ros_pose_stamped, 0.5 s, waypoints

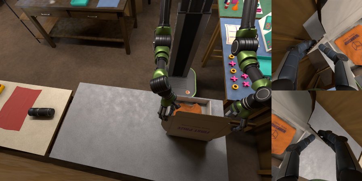R 782 -154 1101, 56 3 -83, 58 -73 37, 12, tips 0 -13 145, 12 11 146, -12 21 148. L 792 187 1100, 56 -6 -83, -63 -69 -37, 10, tips 0 13 145, 12 -9 145, -12 -19 148. Base. Camera 1068 -212 1943, -45 -15 -88, -15 98 -9
right_pose: {position: {x: 0.7819, y: -0.1543, z: 1.1005}, orientation: {x: 0.887, y: 0.358, z: 0.277, w: 0.097}}
right_gripper: {position: 0.0116}
right_thumb: {thumb_x: 0.0000, thumb_y: -0.0126, thumb_z: 0.1452}
right_index: {index_x: 0.0115, index_y: 0.0112, index_z: 0.1457}
right_middle: {middle_x: -0.0115, middle_y: 0.0209, middle_z: 0.1484}
left_pose: {position: {x: 0.7921, y: 0.1875, z: 1.1000}, orientation: {x: -0.875, y: 0.386, z: -0.279, w: 0.088}}
left_gripper: {position: 0.0104}
left_thumb: {thumb_x: 0.0000, thumb_y: 0.0133, thumb_z: 0.1446}
left_index: {index_x: 0.0115, index_y: -0.0089, index_z: 0.1448}
left_middle: {middle_x: -0.0115, middle_y: -0.0194, middle_z: 0.1483}
base: {forward: 0.0000, left: 0.0000, turn_left: 0.000}

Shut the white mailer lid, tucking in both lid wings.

right_pose: {position: {x: 0.7757, y: -0.1530, z: 1.1039}, orientation: {x: 0.922, y: 0.235, z: 0.306, w: 0.030}}
right_gripper: {position: 0.0117}
right_thumb: {thumb_x: 0.0000, thumb_y: -0.0126, thumb_z: 0.1451}
right_index: {index_x: 0.0115, index_y: 0.0124, index_z: 0.1457}
right_middle: {middle_x: -0.0115, middle_y: 0.0194, middle_z: 0.1479}
left_pose: {position: {x: 0.7848, y: 0.1868, z: 1.1041}, orientation: {x: -0.914, y: 0.265, z: -0.308, w: 0.024}}
left_gripper: {position: 0.0097}
left_thumb: {thumb_x: 0.0000, thumb_y: 0.0137, thumb_z: 0.1446}
left_index: {index_x: 0.0115, index_y: -0.0093, index_z: 0.1448}
left_middle: {middle_x: -0.0115, middle_y: -0.0168, middle_z: 0.1474}
base: {forward: 0.0001, left: 0.0000, turn_left: 0.000}
